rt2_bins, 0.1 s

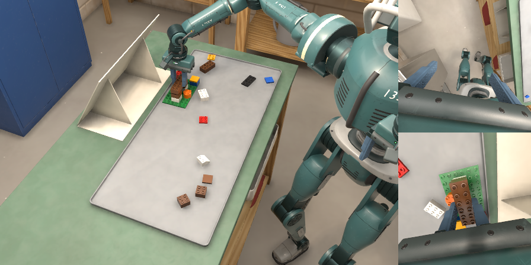R 305 -635 73, 1 1 -100, 58 -82 0, 31. L 296 192 403, 0 0 -100, 0 -100 0, 110. Base. Camera 907 391 1089, -38 -56 -74, -83 56 0

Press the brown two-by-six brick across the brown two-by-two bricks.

0 128 128 128 129 126 128 253 128 128 128 128 128 128 0 128 128 128
